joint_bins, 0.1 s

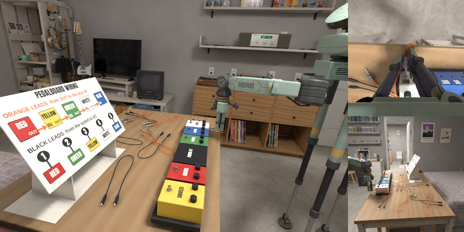R joints -75 101 90 107 -100 -86 -39, 676 168 824, 0 0 -100, -11 99 0, 12. Torso joints 600. Base. Camera 646 1175 1216, 26 -91 -33, -96 -29 5

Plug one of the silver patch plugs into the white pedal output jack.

131 127 128 124 128 128 129 0 128 128 128 128
